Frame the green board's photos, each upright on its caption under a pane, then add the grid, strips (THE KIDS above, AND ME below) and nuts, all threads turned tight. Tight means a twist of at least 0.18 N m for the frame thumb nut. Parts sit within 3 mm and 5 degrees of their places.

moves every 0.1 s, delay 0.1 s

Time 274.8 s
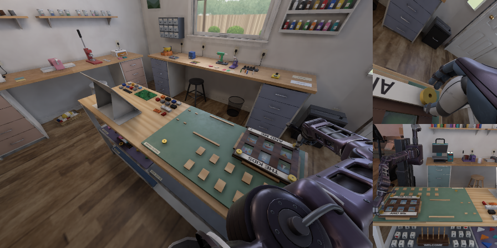C540 R641624360499600500583501556030t510516605i520559605m505559605r492534555l482532550e600559286

R489499485500496499500
R504498477500496500500
R508499482500497500500
R505500489
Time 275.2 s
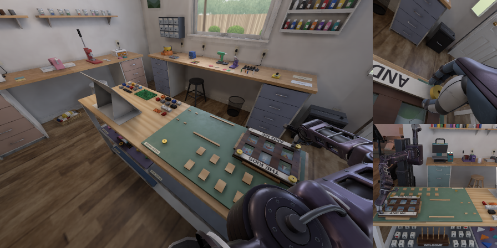C540 R640624355500600500579500561030t513519605i520560606m506565607r492534555l482532550e602558278

Rm499492498
Rm499492498
Rm499491498
R502500493499500500500i499497499m500490497
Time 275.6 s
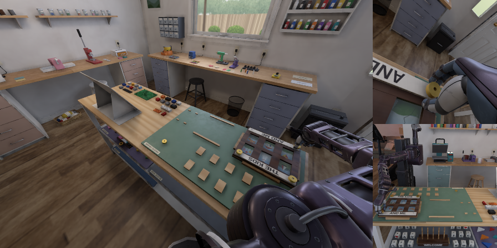C540 R640624354500600501579500561031t513520605i521562606m505564606r492534555l482532550e602558277

R508500484499498500500i499496499m500489497
R515500483499496500500m500489497
R518500494500496500500i498492499
R509499514500495500500i498492499m500502501
